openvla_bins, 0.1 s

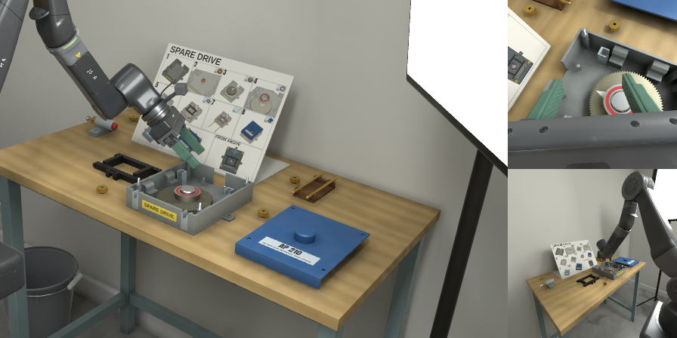R -136 -32 1524, 64 72 27, -6 40 -91, 74. Base. Camera 716, 9 -91 -41

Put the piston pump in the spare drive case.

128 128 129 127 128 128 172 147 133 128
